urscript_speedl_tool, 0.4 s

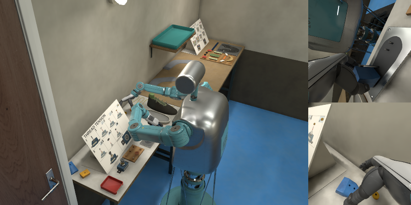R -190 1320 1705, -4 83 -56, -100 0 8, 96, tips 15 -11 123, 21 105 125, 4 105 125. L 42 1347 1559, 23 88 42, -88 1 47, 40, tips 15 -18 124, 21 -74 125, 4 -72 126. Base. Camera 1405, 1 59 81, 100 -2 0

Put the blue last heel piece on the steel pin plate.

speedl(in_tool([0.000, 0.000, 0.000, 0.00, 0.00, 0.00]), a=5) # right
rq_move(0) # right
set_thumb([0.000, 0.000, 0.000]) # right
set_index([0.000, 0.000, 0.000]) # right
set_middle([0.000, 0.000, 0.000]) # right
speedl(in_tool([0.010, 0.001, 0.019, 0.00, 0.00, 0.00]), a=5) # left
rq_move(188) # left
set_thumb([0.000, 0.000, 0.000]) # left
set_index([0.000, 0.000, 0.000]) # left
set_middle([0.000, 0.000, 0.000]) # left
set_base([0.000, 0.000, 0.000])
